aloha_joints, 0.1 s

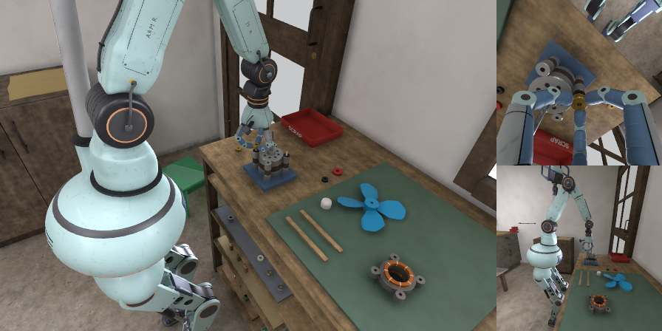R joints -1 17 132 0 24 -97, 339 3 102, 0 0 -100, -14 99 0, 19, tips 0 -18 132, 16 8 132, -13 9 131. Torso joints 282. Base. Camera -101 -642 666, 42 65 -63, 85 -53 1
[-0.010, 0.291, 2.306, -0.006, 0.411, -1.696, 0.13, 0.000, -0.018, 0.132, 0.016, 0.008, 0.132, -0.013, 0.009, 0.131, 0.282, 0.000, 0.000, 0.000]

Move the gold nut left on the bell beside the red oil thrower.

[-0.010, 0.230, 2.299, -0.006, 0.477, -1.697, 0.03, 0.000, -0.014, 0.130, 0.011, 0.003, 0.128, -0.012, 0.008, 0.131, 0.282, 0.000, 0.000, 0.000]
